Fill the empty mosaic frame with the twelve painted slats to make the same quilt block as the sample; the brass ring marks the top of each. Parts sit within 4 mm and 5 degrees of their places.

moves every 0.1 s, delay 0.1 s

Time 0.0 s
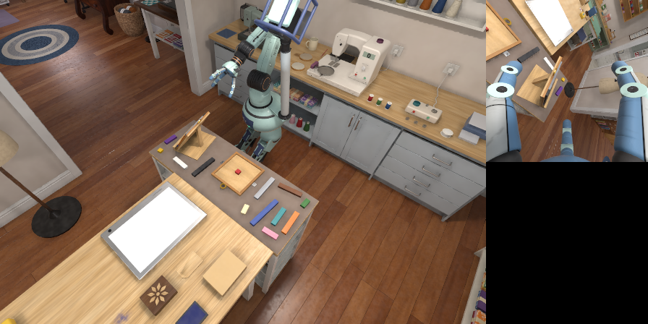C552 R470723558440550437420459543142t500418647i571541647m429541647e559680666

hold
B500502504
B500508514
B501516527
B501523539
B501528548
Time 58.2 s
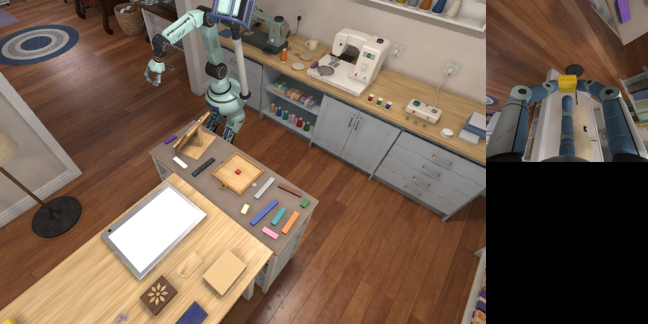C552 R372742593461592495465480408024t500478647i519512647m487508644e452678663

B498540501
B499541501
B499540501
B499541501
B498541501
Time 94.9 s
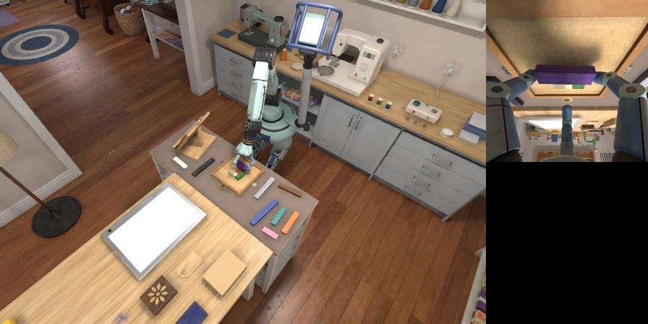C552 R499804485472590467536478409082t500443646i544527646m467519645e531685565

R500501500
R500506498500498500500
R500512497501497500500
R499513498501498500500
R499512499
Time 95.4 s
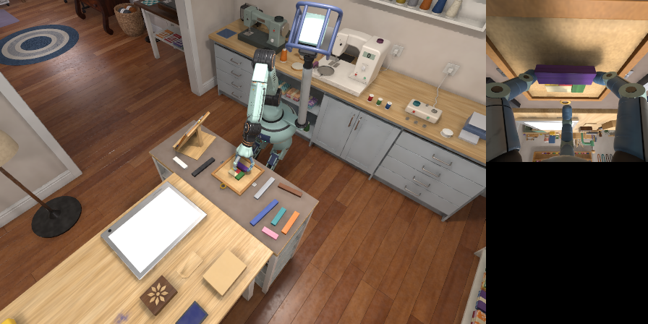C552 R499808484473591467539479410082t500443646i544527646m467519645e530687562

R499509499
R498506498
R497503497
R497502497
hold
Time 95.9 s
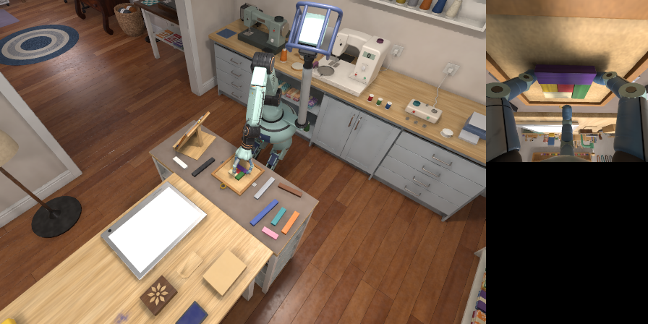C552 R498811483473591467539479410082t500443646i545526646m467519645e529688559

hold
R499500499t500506500i494494500
R499499499t500502500i498498500
Rt500499500i501500500m499501500
R500497499t500497500i503501500m497502500
R500492500t500495500i504502500m495503500
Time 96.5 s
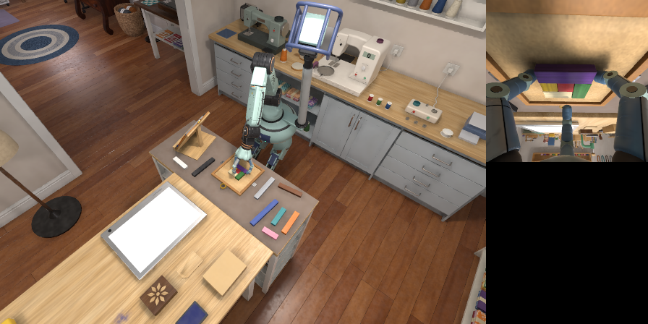C552 R498811483473591467539479410085t500441646i547527646m467520645e529688559

R500487500501500500500t500486500i512507500m479512501
R500480496t500492500i508505500m480511501
R500477491t500501500
R501479480500499500500t500505500
R501486467499498500500m497502500
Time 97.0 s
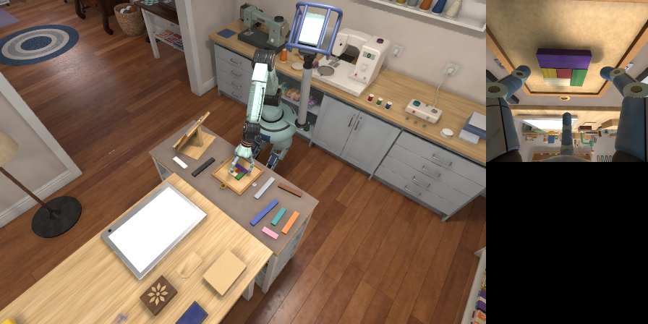C552 R498801480473591468539480410113t500433646i556532646m446531647e530686562

R501493455
R501498445499498500500
R501500442
R501500442498498501500
R501500441498498501500
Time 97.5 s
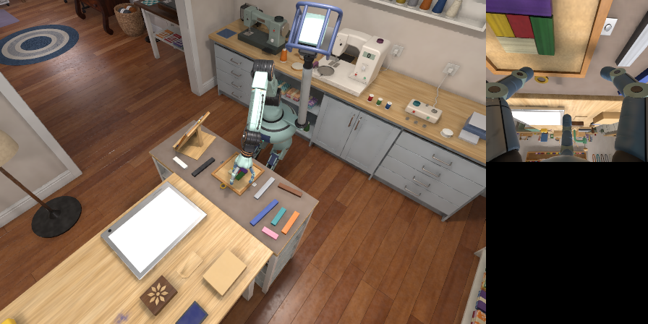C552 R498799456474591467542479412114t500435646i556532646m444533647e529694549

R501500443498498500500
R501501447498498500500
R501503455
R500503468499499501500
R500502480499499501500
